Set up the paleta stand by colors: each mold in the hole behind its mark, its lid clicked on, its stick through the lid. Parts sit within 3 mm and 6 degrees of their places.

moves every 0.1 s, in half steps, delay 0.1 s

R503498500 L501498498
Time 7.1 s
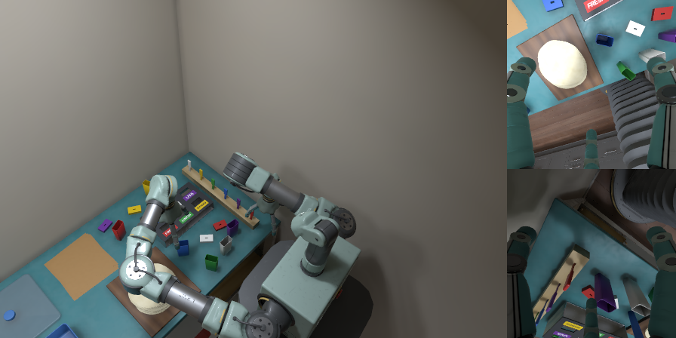C550 R538854477500600500441500419142t500418647i571541647m429541647e508739446 L447808432500600500559500580142t500582647i571459647m429459647e440757363

R498496503502500501500
R480492520507500508500
R445480549514500518500e506486499 L504498498
R403458587523498533500e510476500
R358428626533496548500e516464499
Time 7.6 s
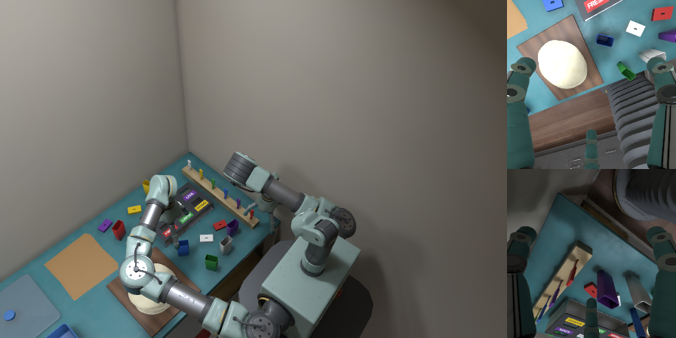C550 R533852481495600504441500419142t500418647i571541647m429541647e509737446 L447808432500600500559500580142t500582647i571459647m429459647e440757363

R320384659544494564500e521452499
R288332680554492577500e525444494
R272272688561488588500e532436494
R269210679569484594500e536432492
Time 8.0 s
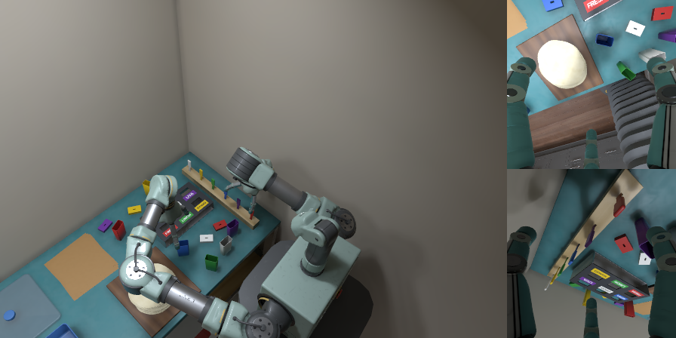C550 R509839502468592522443499418142t500418647i571541647m429541647e511731446 L447808432500600500559500580142t500582647i571459647m429459647e440757363

R282156655572480596500e539432492
R309116623575478596500e540434490
R344096582575476593500e540438490
R383102541573474586500e540444490
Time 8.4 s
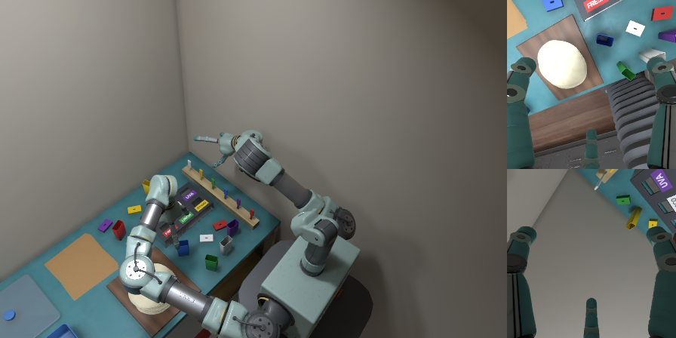C550 R469783531424546545451505413142t500418647i571541647m429541647e519717443 L447808432500600500559500580142t500582647i571459647m429459647e440757362

R422130506566476576500e536452492
R455180483557478564500e530462493
R478244470547484551500e524472495
R492318471534488538500e516484499
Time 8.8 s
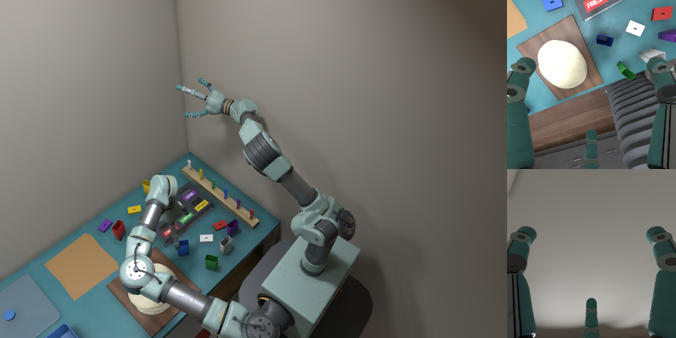C550 R455726533409497542459517411142t500418647i571541647m429541647e525709441 L447808432500600500559500580142t500582647i571459647m429459647e440757362

R499392479
hold
hold
hold
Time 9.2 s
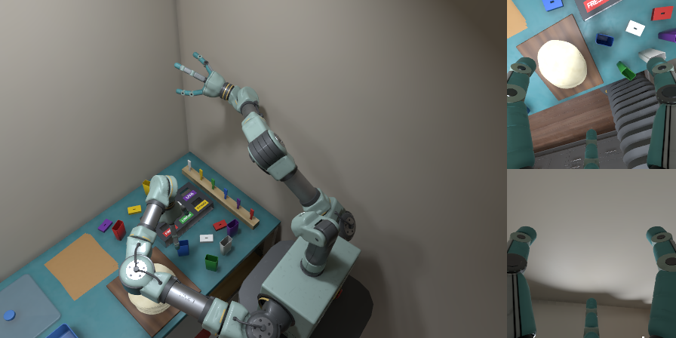C550 R454708530409482537460522411142t500418647i571541647m429541647e527707440 L447808432500600500559500580142t500582647i571459647m429459647e440757363

R503496500502500501500
hold
R504496498
R503480492505498504500
R503440482511496511500
R507380465521492521500e509490502
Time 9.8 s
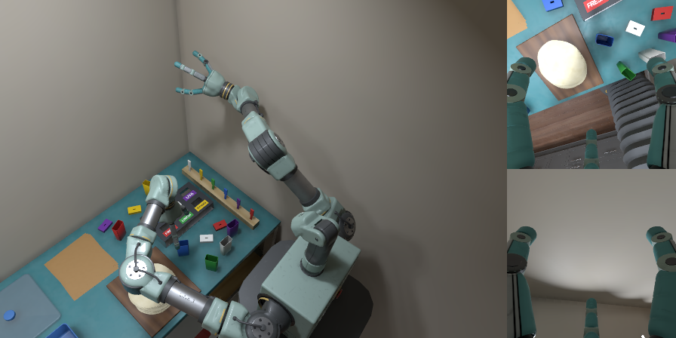C550 R454707530409480536460522411142t500418647i571541647m429541647e527707440 L447808432500600500559500580142t500582647i571459647m429459647e440757362

R514314440534486534500e517482498
R528254408549480545500e525474494
R550206367560476556500e533466493
R580178324571472565500e543462487
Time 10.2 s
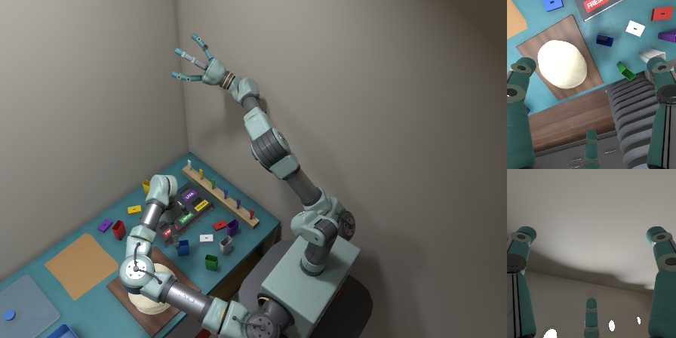C550 R456678520412458524462532413142t500418647i571541647m429541647e531702438 L447808432500600500559500580142t500582647i571459647m429459647e440757362

R613170281579468571500e549458485
R642186243585466573500e553458483
R668216216590464574500e556458483
R685262203589464571500e556460483
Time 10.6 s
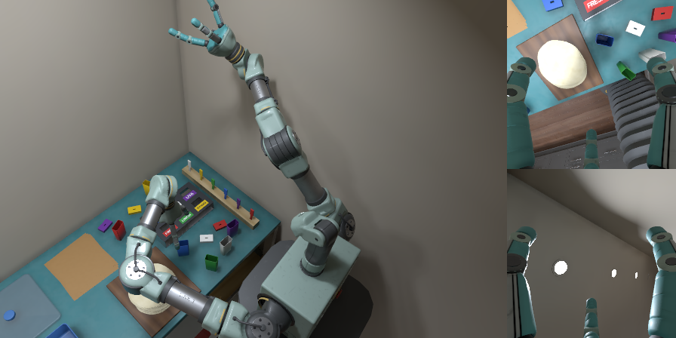C550 R470633492429430492460549422142t500418647i571541647m429541647e538697435 L447808432500600500559500580142t500582647i571459647m429459647e440758362

R693314207584466567500e555464484
R688366226578468560500e551468483
R670412255567472551500e547474485
R645448298556476543500e537480491
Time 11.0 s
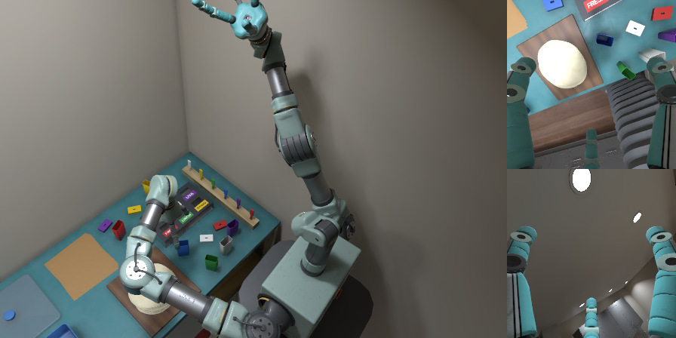C550 R499599446462424447452565441142t500418647i571541647m429541647e547690430 L447808432500600500559500580142t500582647i571459647m429459647e440757363

R611472348543480533500e528488496
R574488400529486522500e516492502
R541494446e508496506
Re500500507
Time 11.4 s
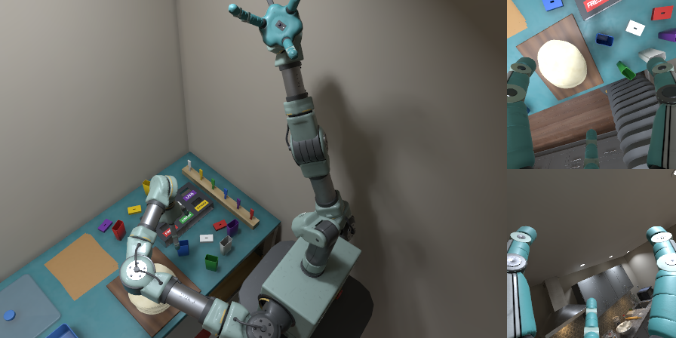C550 R519592418484436425445569453142t500418647i571541647m429541647e553687428 L447808432500600500559500580142t500582647i571459647m429459647e440757363

hold
hold
hold
hold
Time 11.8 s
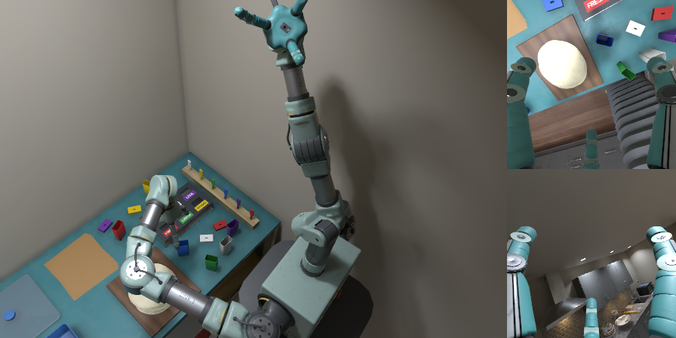C550 R521592416486437423444569454142t500418647i571541647m429541647e553686427 L447808432500600500559500580142t500582647i571459647m429459647e440758363

hold
hold
R508500496
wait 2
R508500496
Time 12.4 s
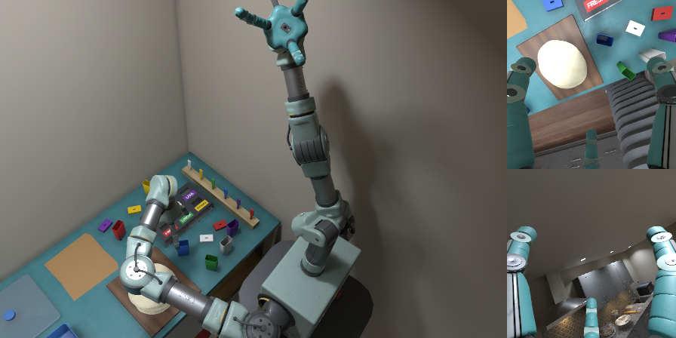C550 R521592415486437423444569454142t500418647i571541647m429541647e553686427 L447808432500600500559500580142t500582647i571459647m429459647e440757363

hold
hold
hold
hold
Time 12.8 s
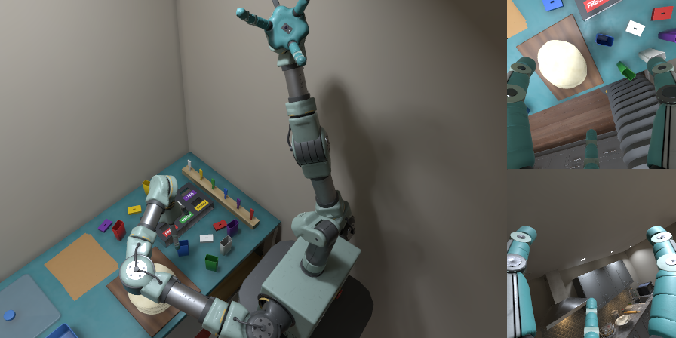C550 R522592415486437423444569454142t500418647i571541647m429541647e553686426 L447808432500600500559500580142t500582647i571459647m429459647e440757363

R502500497501502498500
R502502497503506500500
R499506494507512500500
R498510493512520501500
R493514492516530499500
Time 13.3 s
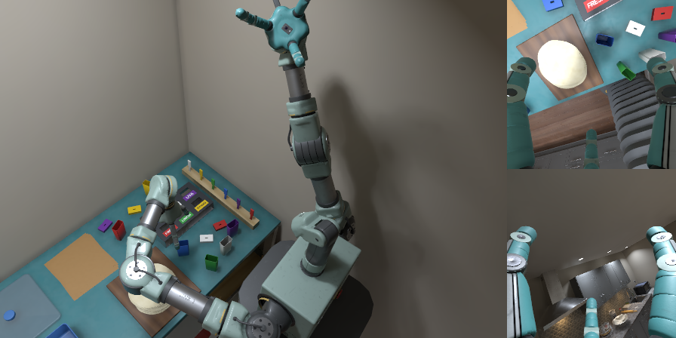C550 R521593415484439423443570457142t500418647i571541647m429541647e554686426 L447808432500600500559500580142t500582647i571459647m429459647e440757363

R492518494521538499500e502500504
R491522495524544498500e503500502
R490526497530552498500e504498501
R489528501532558497500e508498496
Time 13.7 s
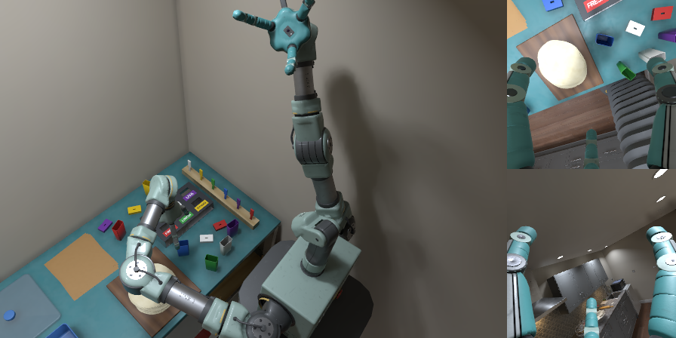C550 R519597414465449421436574481142t500418647i571541647m429541647e555685425 L447808432500600500559500580142t500582647i571459647m429459647e440757363

R491530505535564497500e510496493
R494532511535570497500e509494489
R499532517536574495500e511496489
R507530523539578495500e513496487
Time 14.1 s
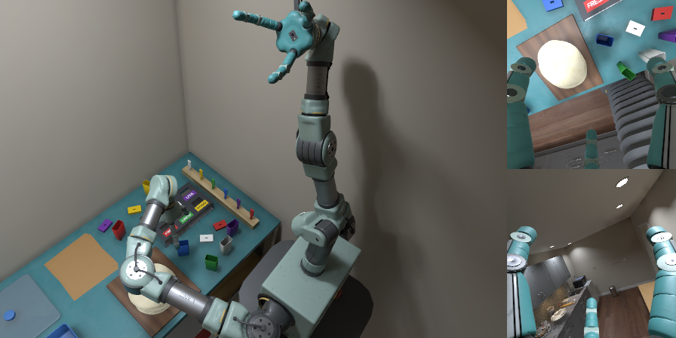C550 R516602416437464431437575519142t500418647i571541647m429541647e557684422 L447808432500600500559500580142t500582647i571459647m429459647e440758363

R516528528539580495500e513494487
R526524532538580494500e511494483
R534522534536582495500e509496482
R543518533535580494500e507496480
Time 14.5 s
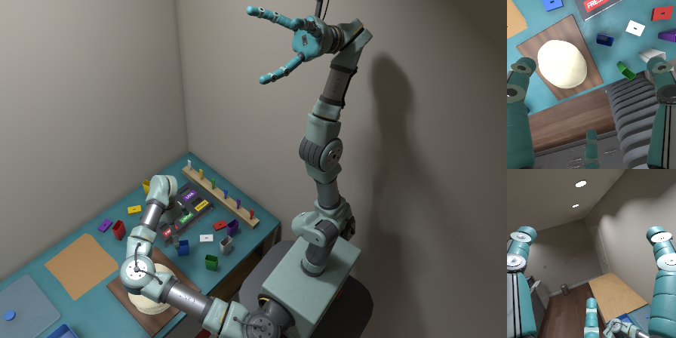C550 R517606421414476454452570553142t500418647i571541647m429541647e559684420 L447808432500600500559500580142t500582647i571459647m429459647e440757363

R551516529532580494500e507498480
R558512527529576495500e505498481
R564510522528574496500e503500480
R568508517525568497500e502500481
